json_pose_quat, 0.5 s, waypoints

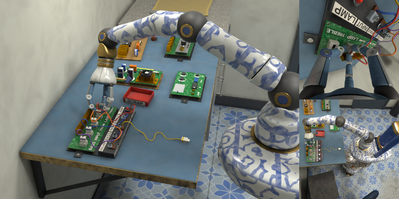R 655 -34 41, -1 54 -84, -1 84 54, 13, tips 0 -13 147, 14 7 147, -13 8 147. Base. Camera 234 990 830, 19 -80 -56, -97 -23 1
{"arm": {"position": [0.655, -0.034, 0.041], "rotation": [0.001, 0.005, -0.959, -0.282], "gripper": 0.013, "thumb": [0.000, -0.013, 0.147], "index": [0.014, 0.007, 0.147], "middle": [-0.013, 0.008, 0.147]}, "base": [0.000, 0.000, 0.000]}

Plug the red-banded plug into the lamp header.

{"arm": {"position": [0.656, -0.035, 0.042], "rotation": [0.004, 0.008, -0.961, -0.275], "gripper": 0.020, "thumb": [0.000, -0.022, 0.147], "index": [0.017, 0.011, 0.146], "middle": [-0.017, 0.010, 0.146]}, "base": [0.001, -0.001, 0.000]}
